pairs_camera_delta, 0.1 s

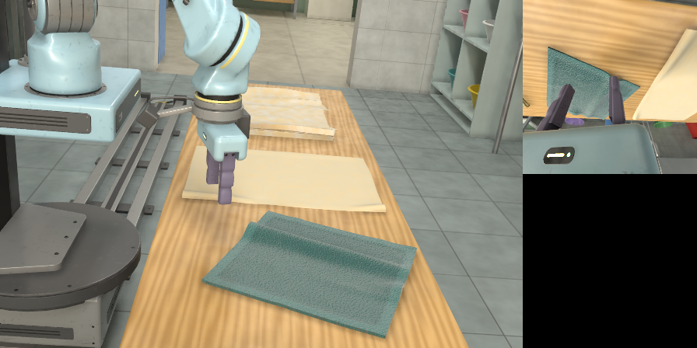R -67 4 851, -8 92 39, -31 -39 86, 55. Camera 439, 8 -92 -39

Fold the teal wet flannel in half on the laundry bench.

position x=-13 y=+45 z=-31 rotation rx=+0.2 ry=-2.3 rz=-1.0
